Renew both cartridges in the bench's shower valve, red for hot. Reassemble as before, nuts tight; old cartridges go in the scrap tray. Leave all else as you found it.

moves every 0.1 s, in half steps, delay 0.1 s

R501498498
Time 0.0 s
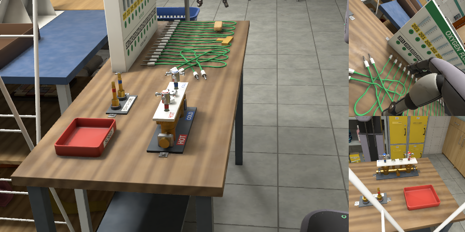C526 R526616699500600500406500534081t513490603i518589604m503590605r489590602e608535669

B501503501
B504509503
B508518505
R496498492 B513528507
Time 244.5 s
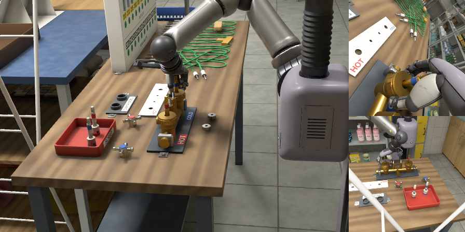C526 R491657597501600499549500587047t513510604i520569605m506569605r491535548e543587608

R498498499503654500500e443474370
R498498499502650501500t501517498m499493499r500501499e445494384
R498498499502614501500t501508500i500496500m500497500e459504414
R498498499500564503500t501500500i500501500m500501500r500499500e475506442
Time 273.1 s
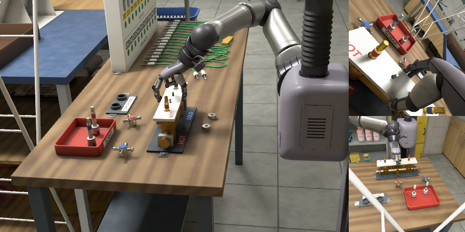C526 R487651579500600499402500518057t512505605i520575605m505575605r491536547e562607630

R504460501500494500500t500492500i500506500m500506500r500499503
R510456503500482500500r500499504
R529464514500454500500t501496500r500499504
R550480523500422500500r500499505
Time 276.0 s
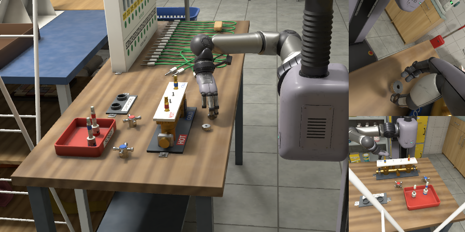C526 R516672593500600499507499400035t513515605i520563605m505563605r491534556e581637637

Rt500506499i500498500m500498500
Rt500502500i500498500m500498500
Rt500501500i500498500m500499500
Rt500507499i500494499m500494499r500500499
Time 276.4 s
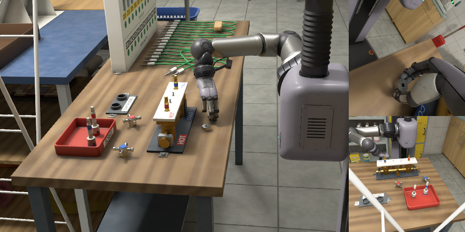C526 R516673593500600499507499400024t513522604i520558605m505558605r491534556e581637637

Rt501513497i499492498m500493498r500500497
Rt501515495i499493498m500493497
hold
Rt501514496i499493499m499492498r500500498
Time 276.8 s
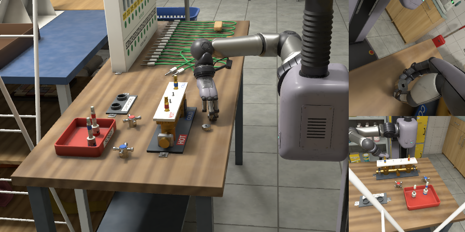C526 R516673593500600499507499400019t513523604i520555605m506556605r491534553e581637637

Ri499493498r500500498
Rr500500498
hold
Rr500500498
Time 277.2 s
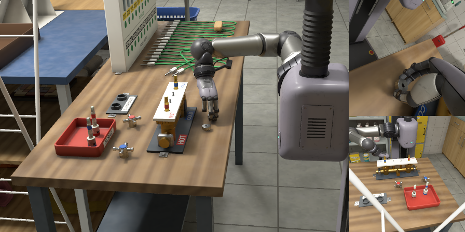C526 R516673593500600499507499400019t513523604i520554605m505555606r492534551e581637637

R498498499
R498488499
R498474499r500501498
R500448497500498500500
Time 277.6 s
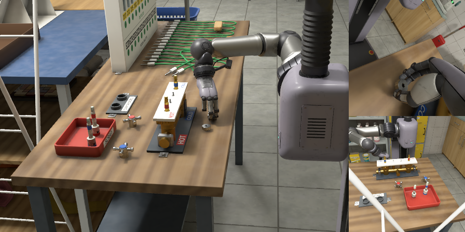C526 R516673593500600499507499400019t513523604i520554605m505555606r492534549e581637637

R495424494500492500500
R481402486500476500500
R463392476500456500500r500501499
R438392460503428500500e377360466
